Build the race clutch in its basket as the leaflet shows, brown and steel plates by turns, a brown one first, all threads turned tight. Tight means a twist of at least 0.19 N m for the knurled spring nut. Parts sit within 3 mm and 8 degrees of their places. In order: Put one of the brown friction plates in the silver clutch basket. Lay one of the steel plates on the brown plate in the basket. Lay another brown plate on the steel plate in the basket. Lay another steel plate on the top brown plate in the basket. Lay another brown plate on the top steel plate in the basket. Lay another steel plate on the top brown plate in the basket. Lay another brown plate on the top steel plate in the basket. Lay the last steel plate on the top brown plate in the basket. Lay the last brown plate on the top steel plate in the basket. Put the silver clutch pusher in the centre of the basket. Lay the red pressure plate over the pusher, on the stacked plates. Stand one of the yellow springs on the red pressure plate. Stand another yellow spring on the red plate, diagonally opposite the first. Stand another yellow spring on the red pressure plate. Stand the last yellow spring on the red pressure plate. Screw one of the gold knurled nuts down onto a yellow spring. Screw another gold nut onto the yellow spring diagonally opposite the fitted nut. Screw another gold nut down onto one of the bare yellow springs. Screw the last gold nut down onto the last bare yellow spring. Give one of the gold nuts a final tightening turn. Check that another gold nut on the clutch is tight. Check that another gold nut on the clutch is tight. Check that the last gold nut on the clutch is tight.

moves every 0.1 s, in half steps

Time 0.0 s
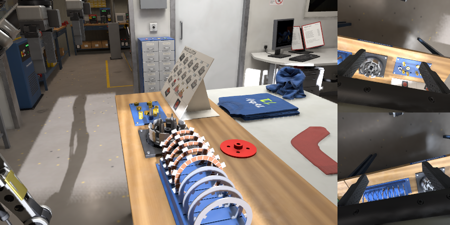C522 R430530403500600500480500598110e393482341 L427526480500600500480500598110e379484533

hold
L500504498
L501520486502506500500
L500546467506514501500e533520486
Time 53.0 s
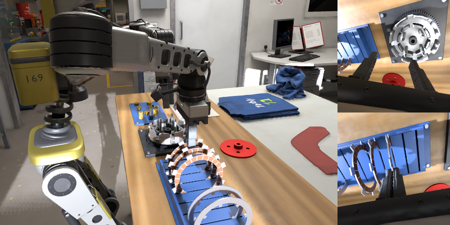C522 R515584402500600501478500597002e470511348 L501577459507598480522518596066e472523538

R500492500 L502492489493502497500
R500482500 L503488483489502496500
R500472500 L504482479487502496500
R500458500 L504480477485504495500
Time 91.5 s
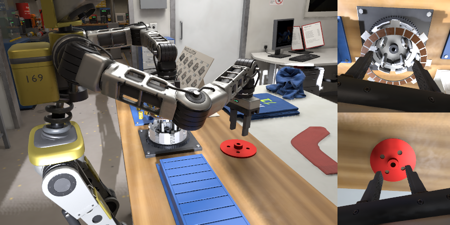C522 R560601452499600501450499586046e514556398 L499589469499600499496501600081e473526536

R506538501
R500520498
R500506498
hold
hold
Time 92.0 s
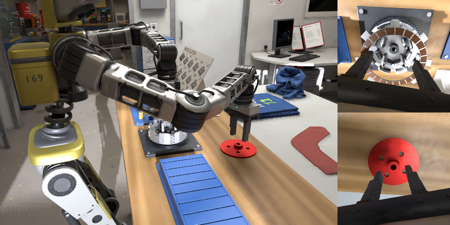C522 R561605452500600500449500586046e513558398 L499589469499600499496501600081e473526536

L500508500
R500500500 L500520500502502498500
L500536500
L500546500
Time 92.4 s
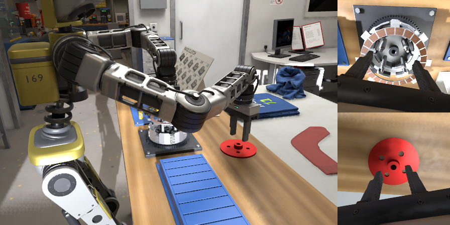C522 R561605452500600500449500586046e513558398 L499594469500600500497500600081e473527536

L500544500
L500538502
L500526500
L500514500
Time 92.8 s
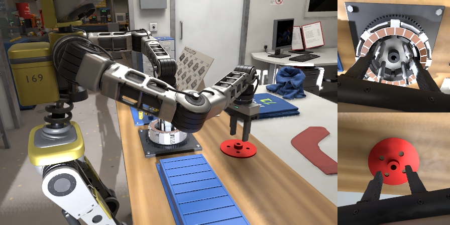C522 R561605452500600500449500586046e513558398 L499602469500600500497500600081e474532535

L500506500
hold
hold
hold
L500498500500500500492
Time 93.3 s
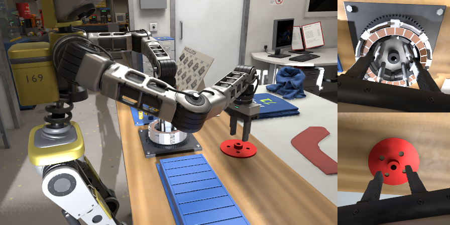C522 R561605452500600500449500586046e513558398 L499602469500600500497500600080e473532535

hold
hold
hold
L500496500
L500486500
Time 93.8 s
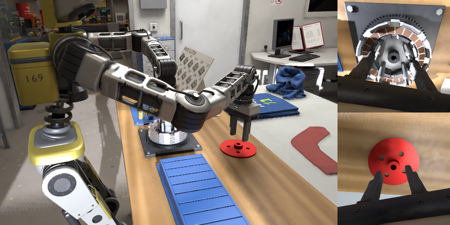C522 R561605452500600500449500586046e513558398 L499601469500600500497500600073e474532535

L500468500
L500450500
L497440507
L491442518
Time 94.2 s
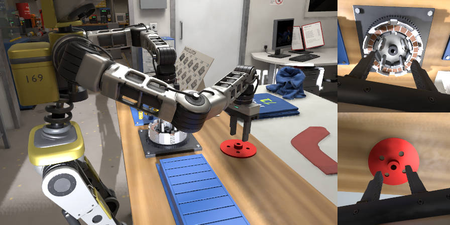C522 R561605452500600500449500586046e513558398 L499590470501600500497500600073e473527536

L485454538
L476470562
L469486582
L467496590
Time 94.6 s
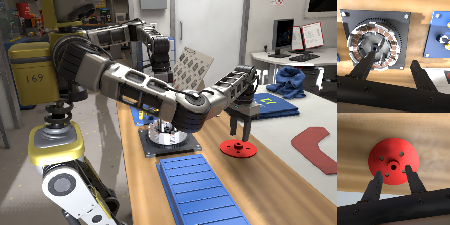C522 R561605452500600500449500586046e513558398 L493584485501600500497500600073e468523549

L466506593500500500460
L464516593500500500460
L463524591500500502467e440508577
L465526591e437508570
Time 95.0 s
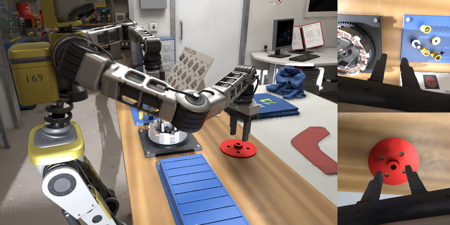C522 R561604452500600500449500586046e513558398 L485588505501600499497501600029e456524568

L469530582e438510559
L476538564
L484536542
L492530520
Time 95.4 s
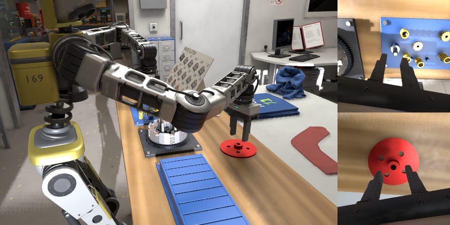C522 R561605452500600500449500586046e513558398 L481596517500600500497501600029e445527578

L497520507
L498508502502500500500
hold
hold
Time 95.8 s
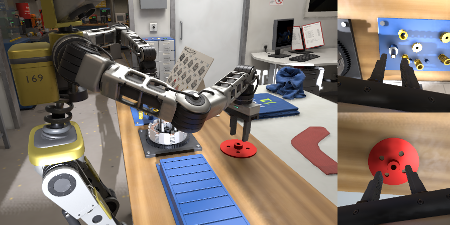C522 R561605452500600500449500586046e513558398 L480597518501600500498500600029e444528579

hold
L502508500
L502518500
L500530498
L502534498498500500500
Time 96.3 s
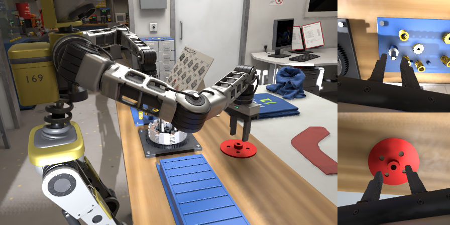C522 R561605452500600500449500586046e513558398 L481601518501600500497500600029e445530578

L500528500
L500518502
L500508500
hold
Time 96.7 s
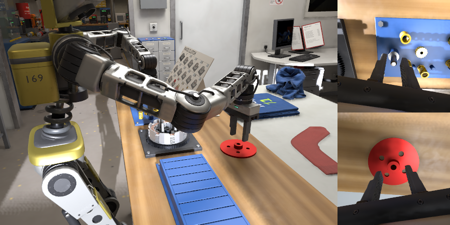C522 R561605452500600500449500586046e513558398 L481605518500600500497500600029e445533578

hold
L500500500500500500471
hold
hold
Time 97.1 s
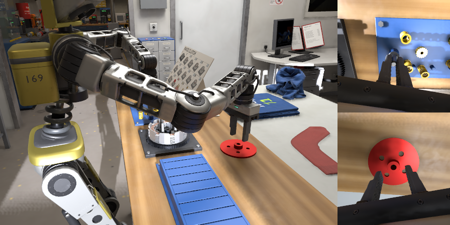C522 R561605452500600500449500586046e513558398 L481605517500600499497501600010e445533578

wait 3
L500498500
L500488500
L500476498
L503458493
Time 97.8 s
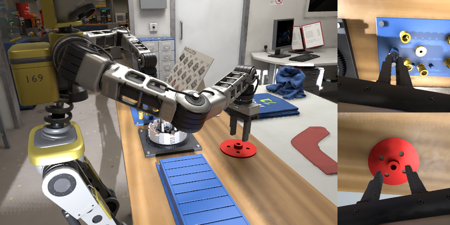C522 R561605452500600500449500586046e513558398 L481603517500600499497501600010e445532578

L505444487
L513442465500496502500
L520448445500492502500
L529456429500490500500
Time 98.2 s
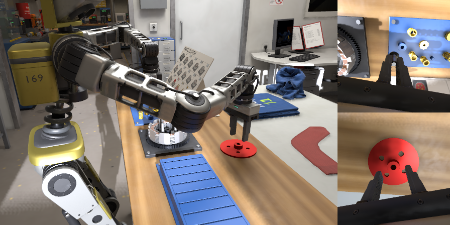C522 R561605452500600500449500586046e513558398 L483591510499600500494500600010e450526573

L533460420500490500500e559474437
L534464414500490500500e559474427
L534466414500490498500
L533472412500490498500
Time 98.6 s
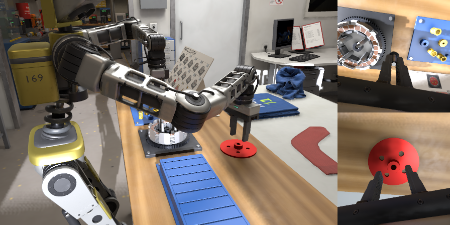C522 R561605452500600500449500586046e513558398 L491583492500600500487500599010e463521558

L534480414500490500500
L532496416500490500500
L530512425498490498500
L522530445
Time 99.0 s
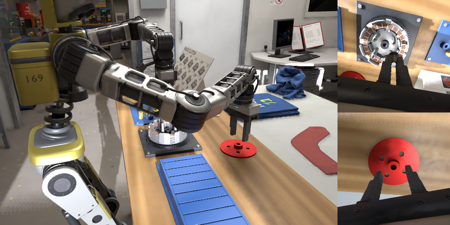C522 R561605452500600500449500586046e513558398 L497582474500600500479500598010e471521541

L514540467500496500500
L505538485500498500500
L501528496
L500514500
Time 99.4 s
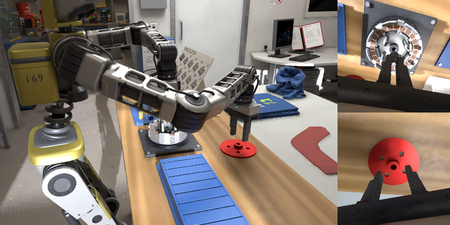C522 R561605452500600500449500586046e513558398 L499589469500600500478500597010e473525536

hold
hold
hold
L500506502
L500512502
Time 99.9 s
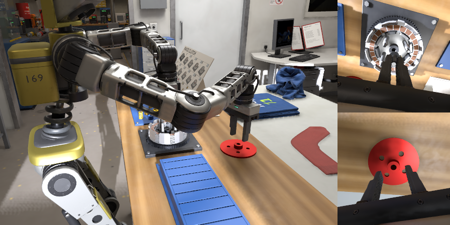C522 R561605452500600500449500586046e513558398 L499591469500600500478500597010e473526536

L500522500
L500528500
L500532500
L500530500
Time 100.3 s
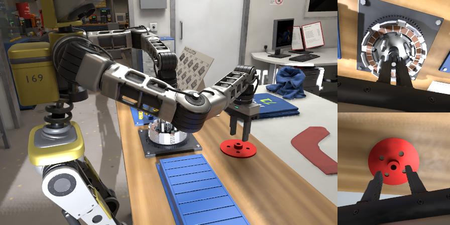C522 R561605452500600500449500586046e513558398 L499597469500600500478500597010e473529536

L500522500
L500512500
hold
L500502500
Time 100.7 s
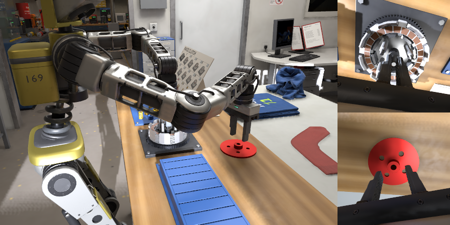C522 R561605452500600500449500586046e513558398 L499599469500600500478500597010e473531535

hold
hold
R500506500
R500512500
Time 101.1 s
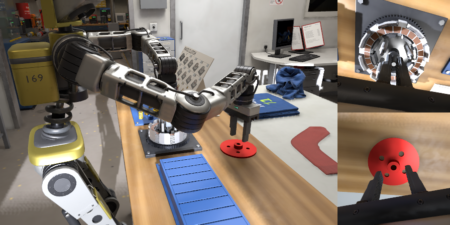C522 R561605452500600500449500586046e513558398 L499599469500600500478500597010e473531535

R500522500
R502530500500502500500
R502532500
R500528500
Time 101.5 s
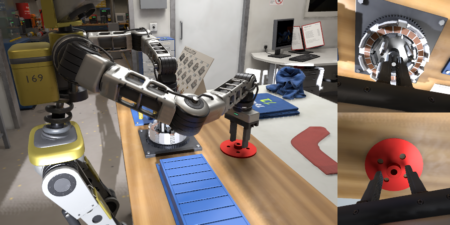C522 R561611452500600500450500587046e512560399 L499599469500600500478500597010e473531535

R500520500
R500512500
hold
hold
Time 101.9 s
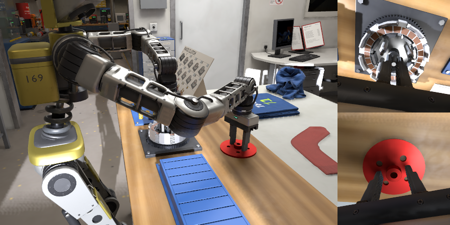C522 R561614452500600500450500587046e512561399 L499599469500600500478500597010e473531535

R500500500502500500460 L500500500500500500514
R500500500502500500460
R500500500500500500460
R500500500500500500490
R500500500500500500490 L500498500
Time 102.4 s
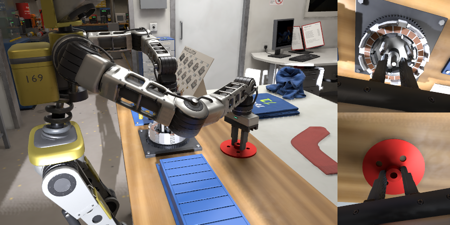C522 R561614452500600501450500587029e512561399 L499599469500600500478500597024e473531535

R500500500500500500490 L500488500
R500498500 L498476500
R498488500500502500500 L498458502
R496472501500504500500 L495442507
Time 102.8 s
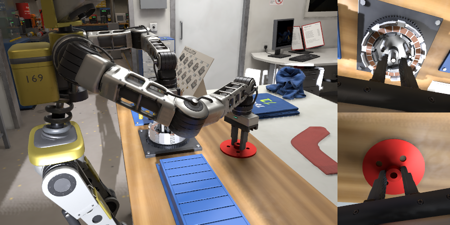C522 R561613452500600501450500587029e512561399 L499594469500600500478500597024e473528536

R483448506500506500500 L485444526
R465432509500508500500e505478485 L472458544
R444426515500510500500e502480481 L460476567
R429426520498510502500e501482485 L451492583502500500508
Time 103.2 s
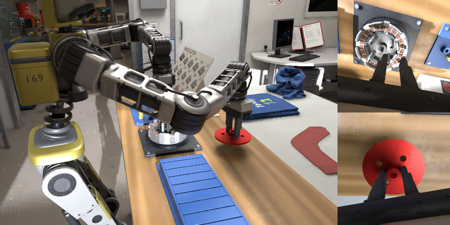C522 R554600454501600501456500590029e512557395 L494585479500600500478500597024e469522546

R423430522498510502500e505470485 L447506590
R419434522500510500500e511450484 L446516588500500500500
R416448521500510500500e511446485 L448526586
R415466523500510502500e508454490 L448534586
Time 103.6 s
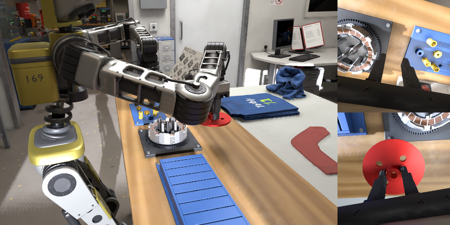C522 R536586459501600500462500593029e514549392 L482588498501600500478500597032e458523566

R413486524501510504500e504478501 L448536586
R413498524500510502500e504494507 L451536583
R413506524500510502500e506490511 L459540571
R413506526500510502500e508492521 L468544555
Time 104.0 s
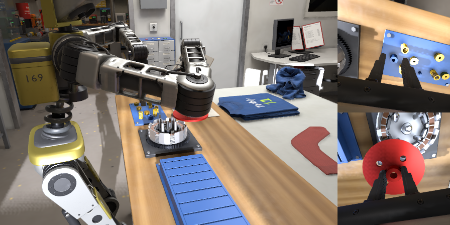C522 R517585464500600500470500595029e515545393 L472596516501600500478501597032e442527580

R417504523500510500500e508502529 L480538533
R424504519500510500500e507508533 L491528514
R444504515500508502500e506508527 L497516505
R464502511
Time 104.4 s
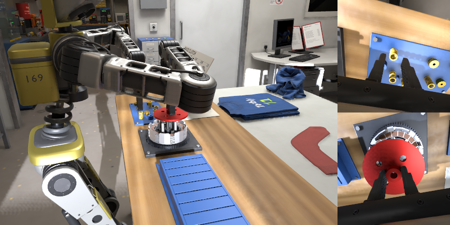C522 R501586468500600500477500597029e517546399 L469602520500600500478500598032e437530583

R483500506
R494500501500500500500
hold
hold
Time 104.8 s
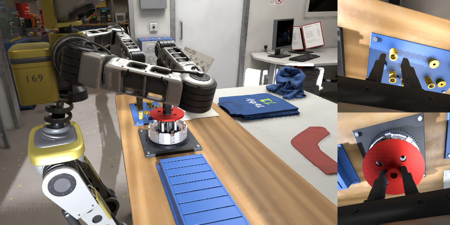C522 R499587469500600501477499597029e517546400 L469602520500600500478500597032e437530583

R502504500
R502512500500502500500
R502522502
R502530502
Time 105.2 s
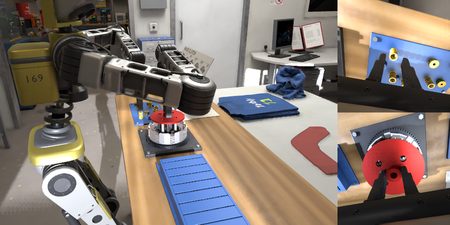C522 R500590469500600500478500598029e517548400 L469602520500600500478500597032e437530583

R500532502
R500532500500502498500
R500532500
R500528502
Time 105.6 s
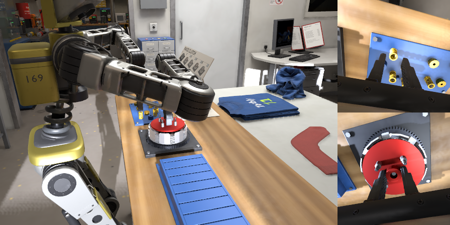C522 R500598469501600500479500598029e516551399 L469602520500600500478500597032e437530583

R500520500
R500512500
R500506500
hold
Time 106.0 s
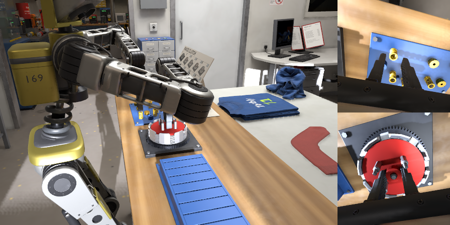C522 R500600469501600501479500598029e515553399 L469602520500600500478500597032e437530583

hold
L502508500
L502516500
L502526500
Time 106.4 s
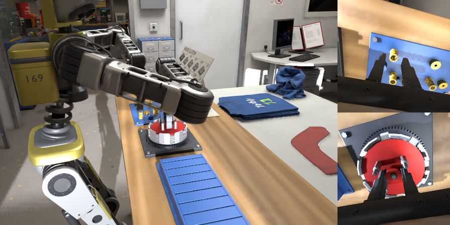C522 R500600469501600501479500598029e515553399 L469605520500600500478500597032e438531583

L502530500
L500524500
L500516500
hold
